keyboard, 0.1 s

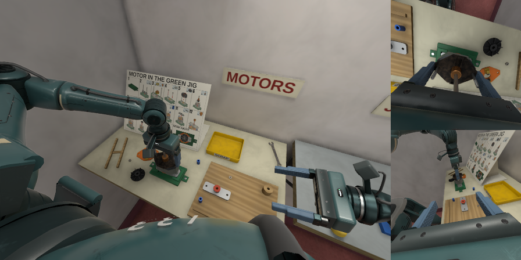R 204 355 167, -87 31 39, 41 0 91, 92. L -110 458 325, 0 100 -1, -91 0 41, 95. Base. Head 24 44. Camera 554, 0 69 72, 100 0 0

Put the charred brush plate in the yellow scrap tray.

L> r4 x10
